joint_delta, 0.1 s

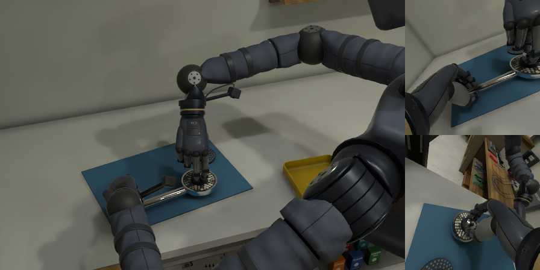R joints 82 16 -95 71 122 -72 -82, 502 20 59, 1 0 -100, -63 77 0, 21, tips 16 29 124, 24 65 125, 6 65 125, -10 43 56, -22 42 51. L joints 36 51 -48 99 72 -35 8, 569 169 25, 7 -41 -91, -87 41 -26, 13, tips 15 -31 124, 22 -58 125, 4 -60 125, -12 -60 121, -28 -56 109. Torso joints 650. Base. Camera -128 863 926, 48 -65 -58, -80 -60 0

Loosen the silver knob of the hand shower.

R497397505357495308257485t500520494i498491498m500493497r500500500l501499500 L499499500500498502502487t503471488i498515494m501511495r500503499l500500500 B500500500
